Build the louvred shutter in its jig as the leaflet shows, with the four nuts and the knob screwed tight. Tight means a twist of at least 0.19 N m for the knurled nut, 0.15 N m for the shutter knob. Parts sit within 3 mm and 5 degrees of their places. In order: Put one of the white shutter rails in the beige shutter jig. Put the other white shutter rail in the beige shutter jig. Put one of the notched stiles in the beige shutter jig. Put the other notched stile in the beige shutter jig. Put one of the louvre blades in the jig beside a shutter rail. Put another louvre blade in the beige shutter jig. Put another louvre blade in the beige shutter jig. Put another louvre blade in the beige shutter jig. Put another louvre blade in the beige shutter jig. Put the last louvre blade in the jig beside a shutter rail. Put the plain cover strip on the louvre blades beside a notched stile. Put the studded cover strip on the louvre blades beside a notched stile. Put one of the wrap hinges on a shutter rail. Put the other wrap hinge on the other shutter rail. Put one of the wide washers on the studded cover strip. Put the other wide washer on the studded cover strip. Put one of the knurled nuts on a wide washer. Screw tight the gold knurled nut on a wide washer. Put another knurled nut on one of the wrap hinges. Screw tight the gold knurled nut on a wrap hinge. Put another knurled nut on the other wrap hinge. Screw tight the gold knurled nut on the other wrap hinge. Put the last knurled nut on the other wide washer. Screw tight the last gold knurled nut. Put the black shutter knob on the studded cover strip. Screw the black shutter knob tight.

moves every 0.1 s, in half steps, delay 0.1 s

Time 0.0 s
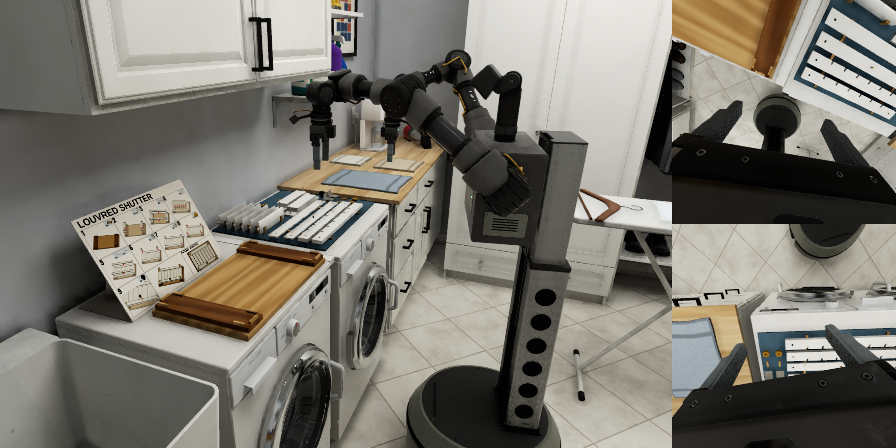C521 R556611718500600500481500402110e616522728 L488591611500600500519500598110e547534580

hold
B500500503
B502500511
B504500522
R496500498 L496500496 B505500533
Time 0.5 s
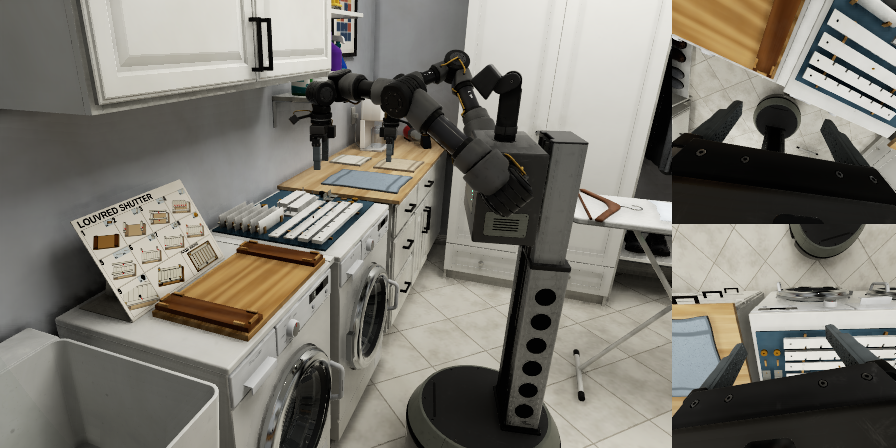C521 R554611716500600500483500402110e615523728 L488590609500600500517500599110e547534579

R494500495 B507500544
B508500554
L500500496 B510501562
B511501569
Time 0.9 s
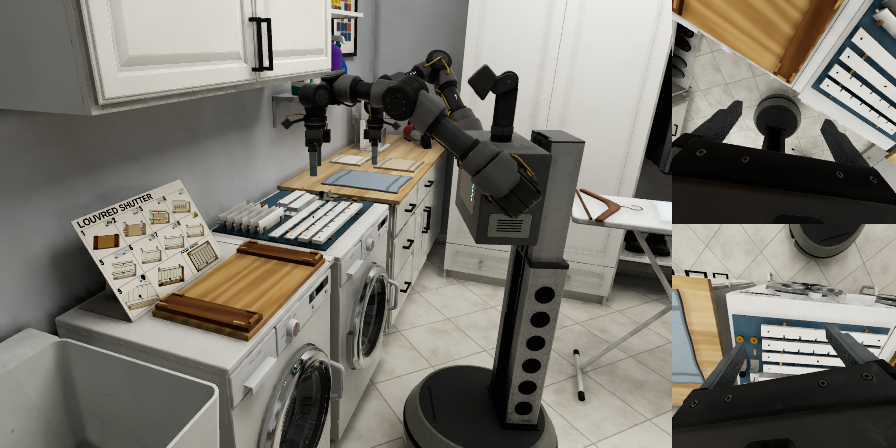C521 R535611704500600500496500400110e596522724 L485591588500600500504500600110e547534568

R498498498 B512501574
B512501580
L500500496 B513501582
R502500496 B513501584
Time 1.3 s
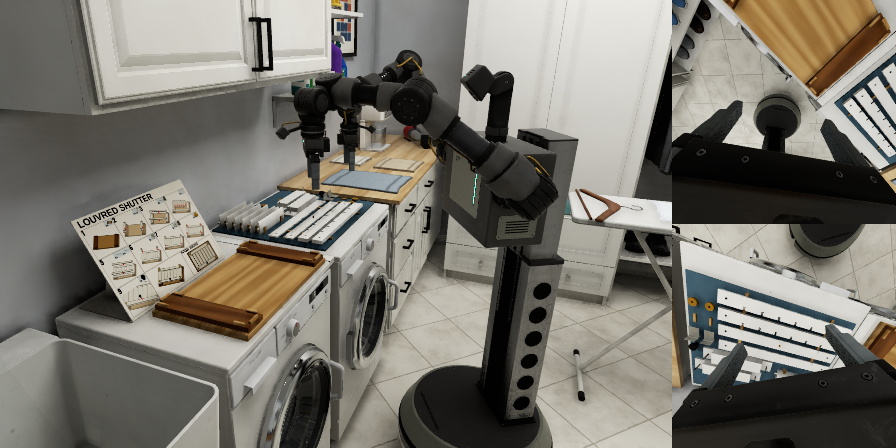C521 R509611679500600500518500402110e566522713 L485591555500600500482500598110e550534549

B513501582
B513501580
R502498502 B513501578
B511501573
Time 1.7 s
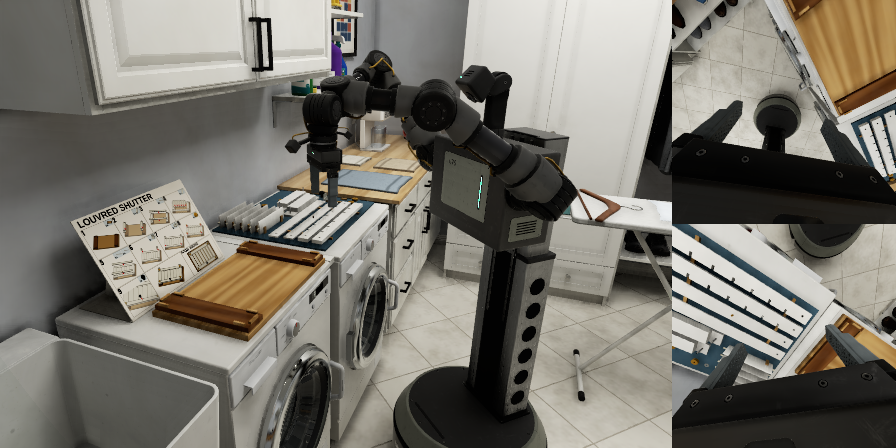C521 R488611646500600500540500409110e535522692 L494591520500600500459500591110e559534529

B510501566
B509501558
L502498504 B508501549
R502500504 B507500540
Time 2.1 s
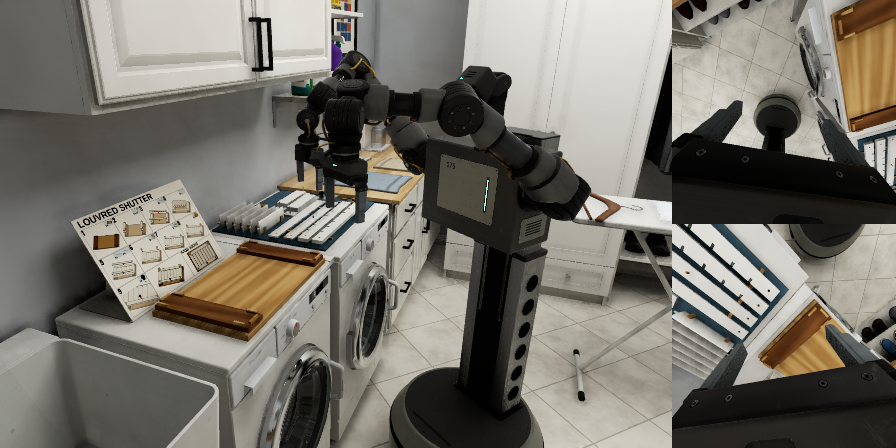C521 R478611617500600500557500418110e514522670 L507591494500600500443500582110e569534515

B505500530
L500500502 B503500518
hold
R502498504 L500498504
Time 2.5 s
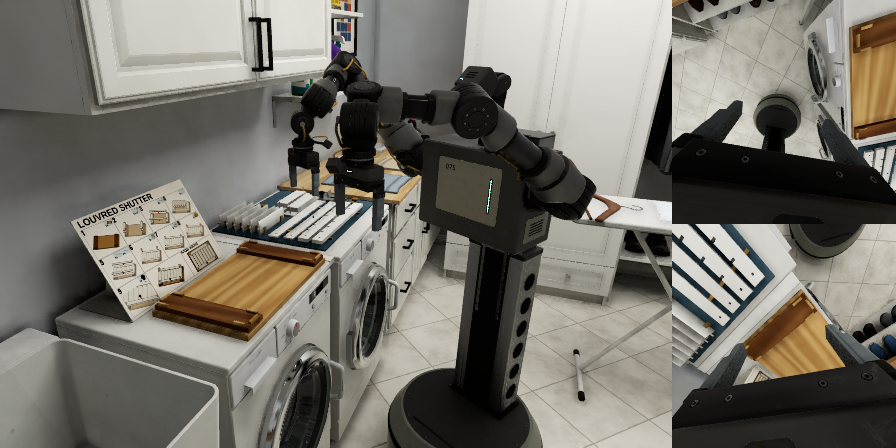C521 R475611605500600501563500422110e506522659 L513591485500600500437500578110e575534510

hold
hold
hold
hold
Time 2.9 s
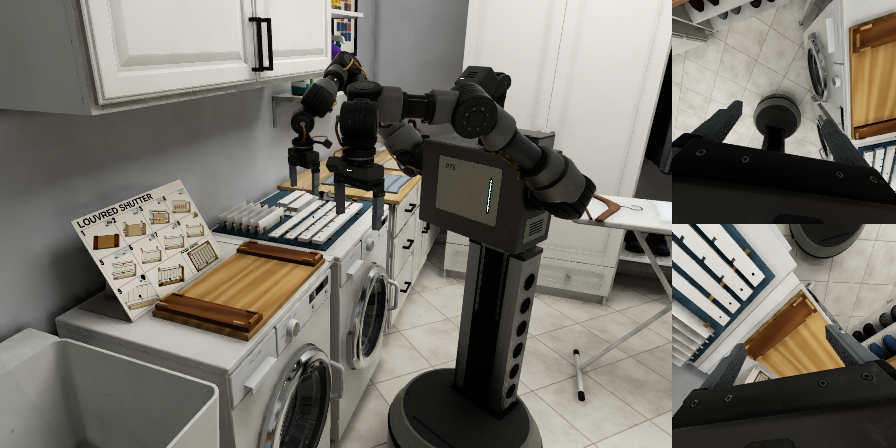C521 R475611606500600500563500422110e506522659 L513591486500600500437500578110e574534510

hold
hold
R500500504500500500462
R495506522500498500500e493516523
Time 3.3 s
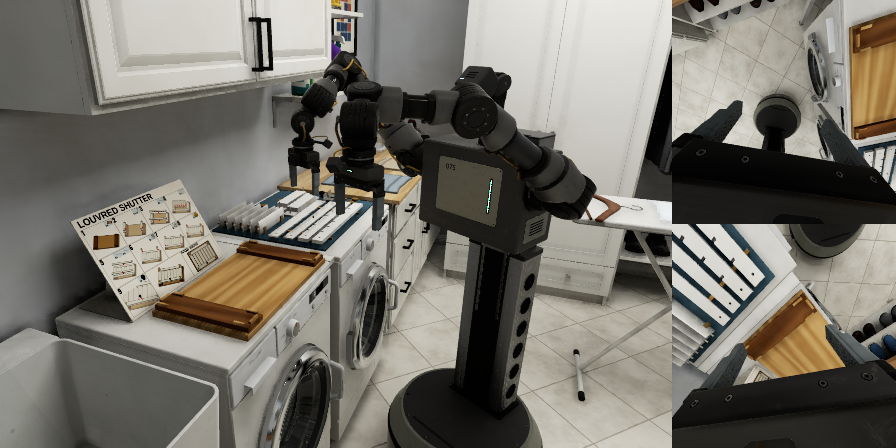C521 R475611606500600500563500422110e506522659 L513591486500600500437500578110e574534510

R493512543500496500500e489532545
R488520567500492500500e493538562
R484524585500490500500e505532565
R482528603500490500500e516530572
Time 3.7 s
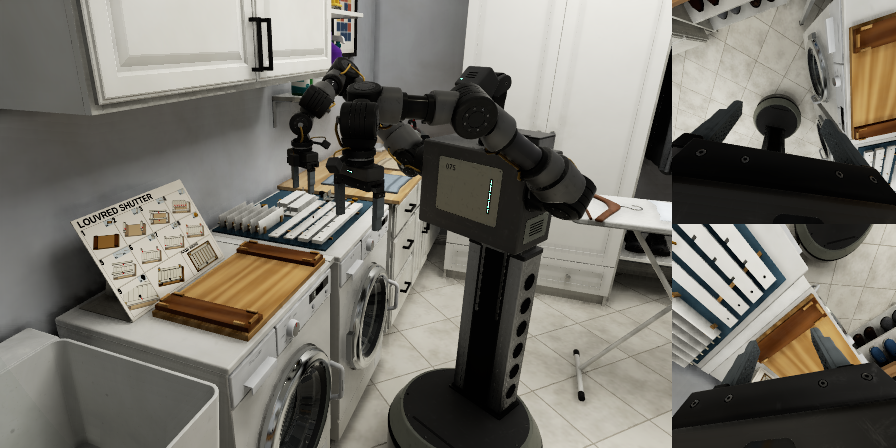C521 R473614616500600500566500425072e504527667 L513591486500600500437500578110e574534510

R481532615500488500500e523532577
R478534622502488500500e528532574
R477534626502486500500e537518563
R477534626502486502500e538516555
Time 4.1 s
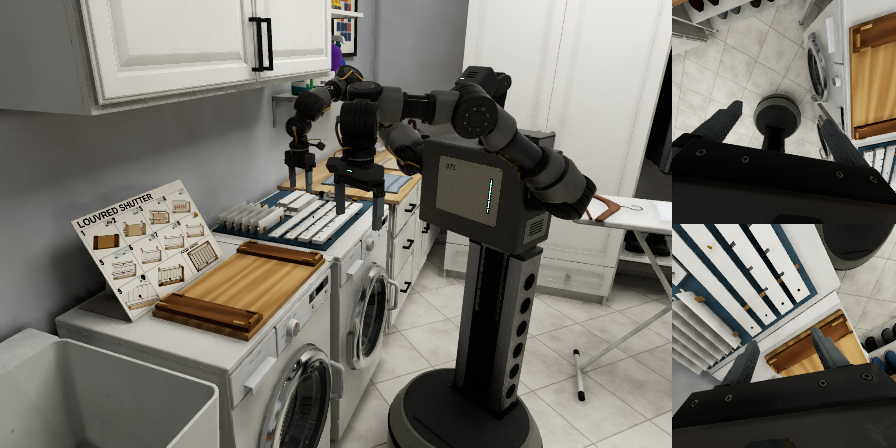C521 R469620639501600500572499430072e509534682 L513591486500600500437500578110e574534510

R477534628502488502500e534522554
R477536628502488500500
R477534628502486500500
R475536628502486500500
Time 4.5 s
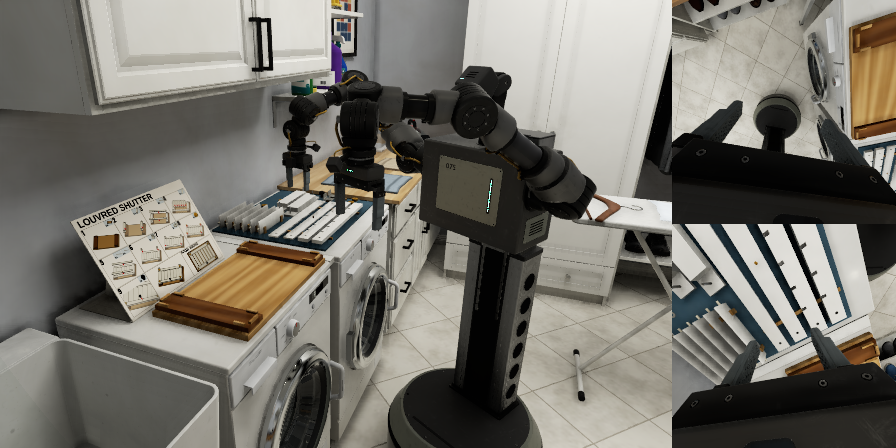C521 R464628665501600499578499438072e515539694 L513591486500600500437500578110e574534510

R475534628502488502500
R477534630502488502500
R477534628502486502500
R475534630502486500500
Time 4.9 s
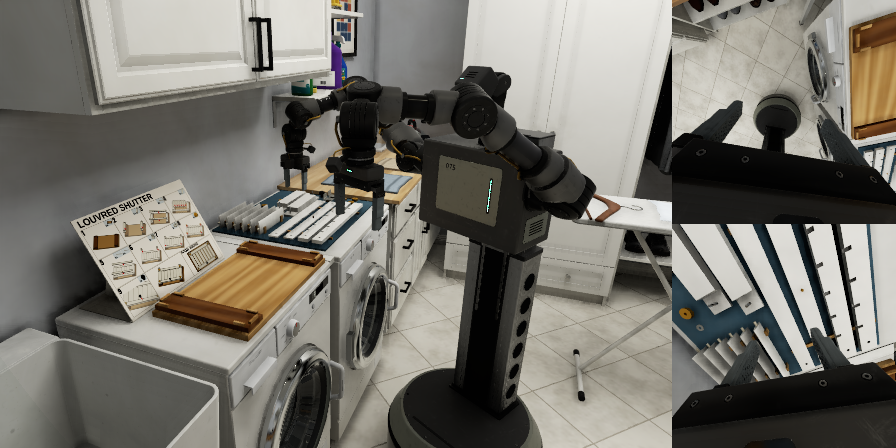C521 R460635691500600499584499445072e518545700 L513591486500600500437500578110e574534510

R475534630502488500500
R475534632504488500500
R477534630504488502500
R478532624502488502500
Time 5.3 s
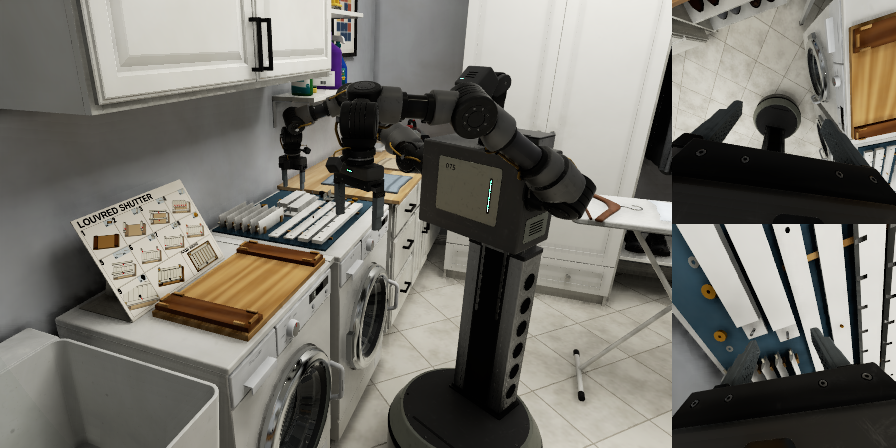C521 R455642717501600499589499454072e514551701 L513591486500600500437500578110e574534510

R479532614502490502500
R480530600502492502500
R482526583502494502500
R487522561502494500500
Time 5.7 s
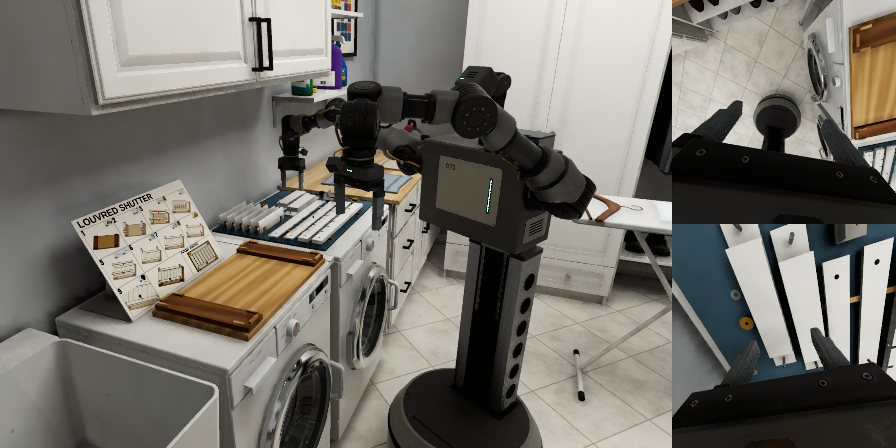C521 R451649739500600499592499460072e504564698 L513591486500600500437500578110e574534510

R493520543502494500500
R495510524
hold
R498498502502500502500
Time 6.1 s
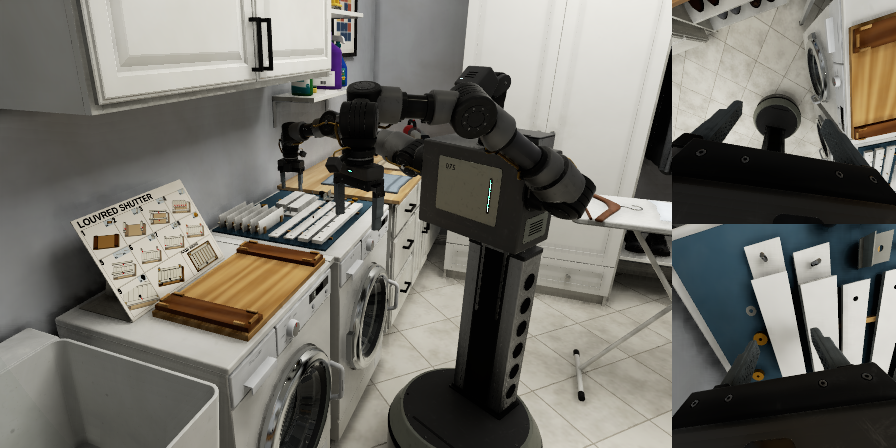C521 R450653746501600499593499463072e499574697 L513591486500600500437500578110e574534510

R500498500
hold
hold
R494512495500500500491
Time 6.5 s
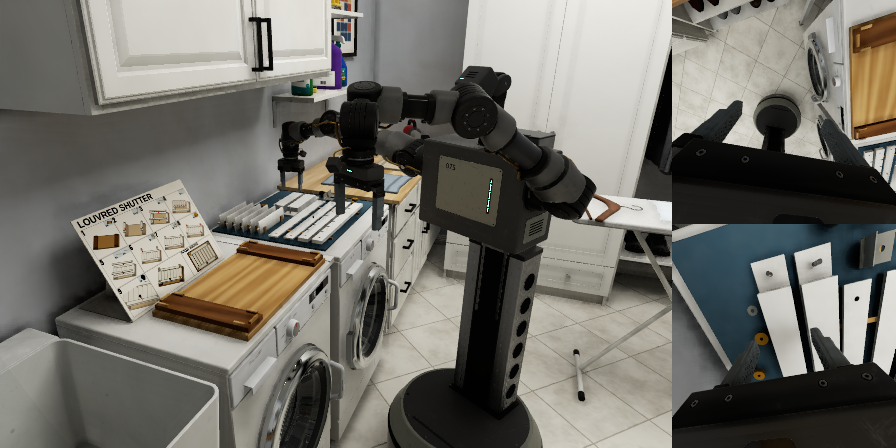C521 R450652746500600500593500463072e499574697 L513591486500600500437500578110e574534510

R491524493
R491536493
R493540495
R496538498
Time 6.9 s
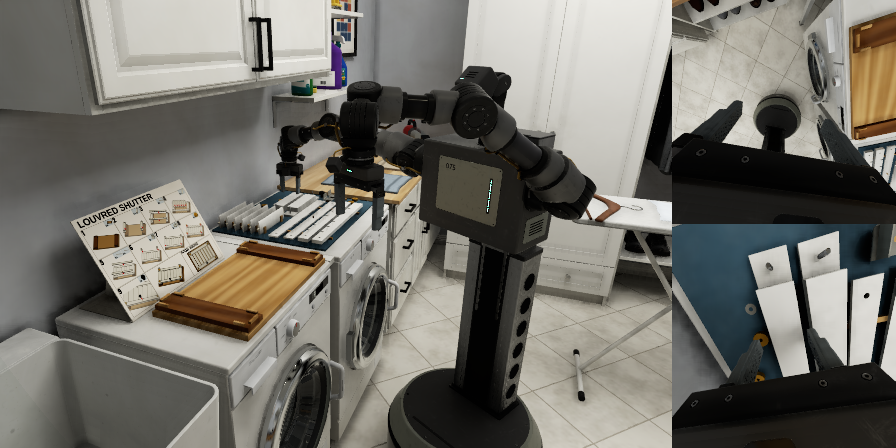C521 R448658745500600500593500463063e498576697 L513591486500600500437500578110e574534510

R498532498
R500524498
R502518498
R500508500
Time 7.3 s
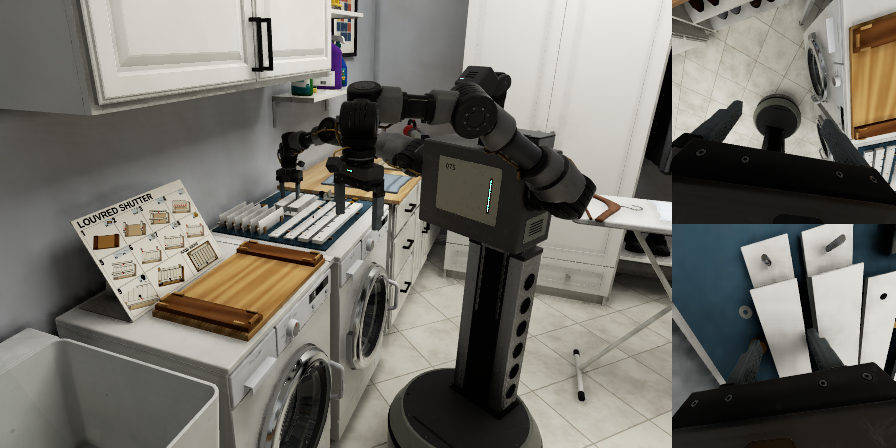C521 R448664745500600500593500463063e498580697 L513591486500600500437500578110e574534510

hold
hold
hold
R500500500500500500478
hold
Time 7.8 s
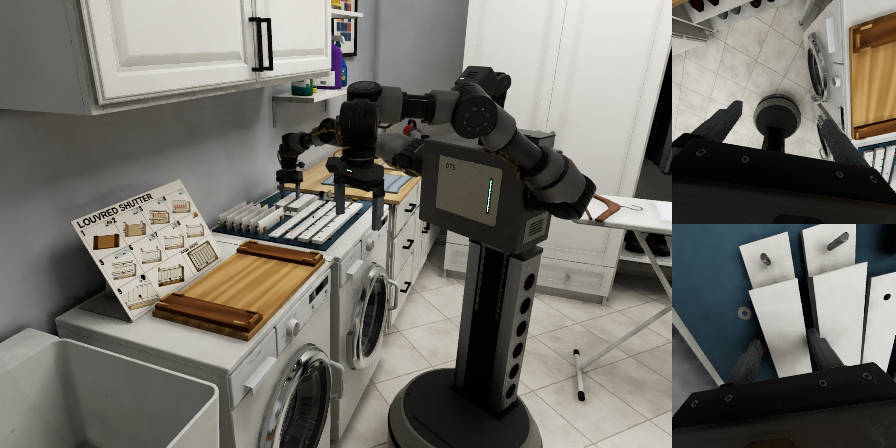C521 R448665745500600500593500463063e498581697 L513591486500600500437500578110e574534510

hold
R500498500
hold
hold
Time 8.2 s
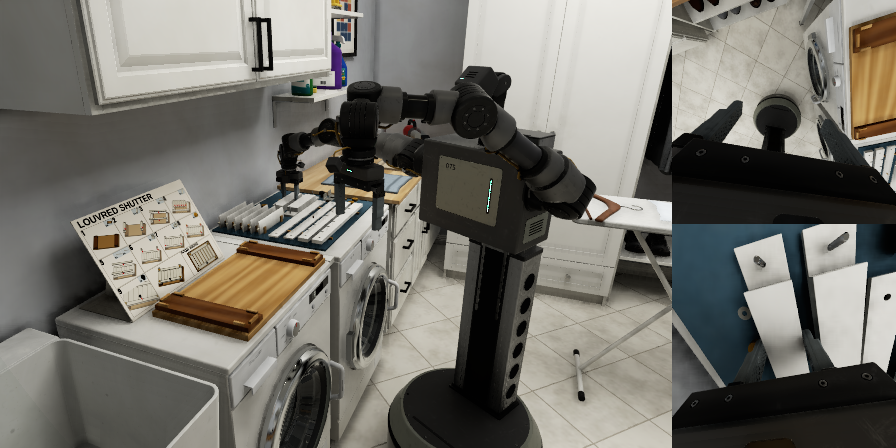C521 R448665745500600500593500463050e498581697 L513591486500600500437500578110e574534510

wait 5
R500496498
hold
hold
R502498500
hold
R502486500
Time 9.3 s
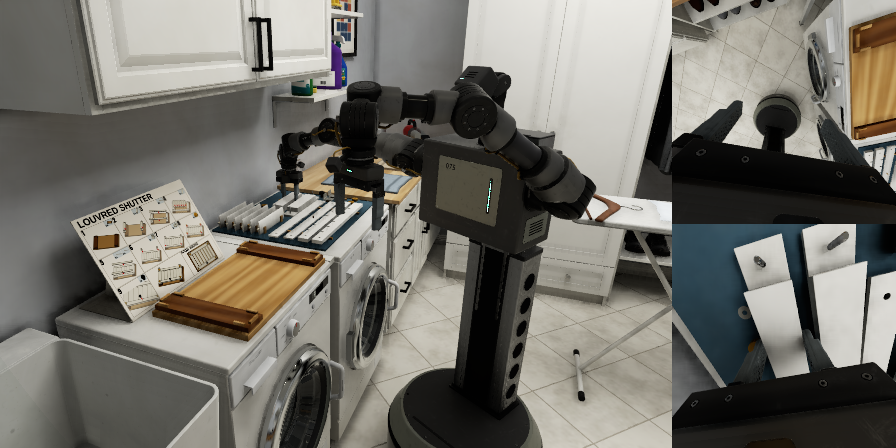C521 R448665745500600500593500463049e498581697 L513591486500600500437500578110e574534510

R500466498
R500442498
R502424498
R502414486500494500500
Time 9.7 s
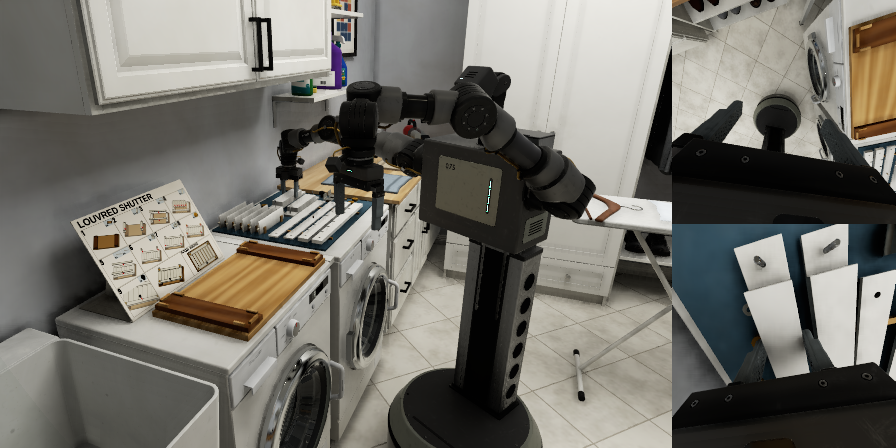C521 R447659745500600500593500463049e498577697 L513591486500600500437500578110e574534510

R502410462500482500500
R502422430500468500500
R504444396500456498500e534392484
R505468372500448498500
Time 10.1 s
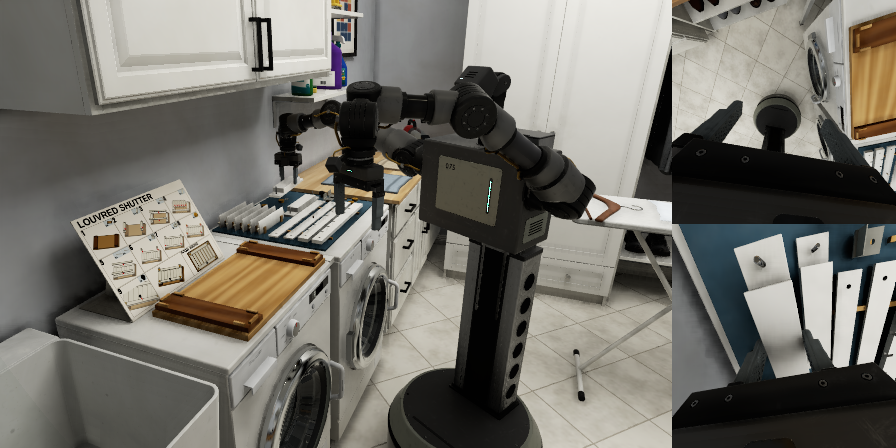C521 R447643738499600500596501474049e501562695 L513591486500600500437500578110e574534510

R506486364500448500500
R502496361498450500500
R502498361498450500500
R502498363498448500500
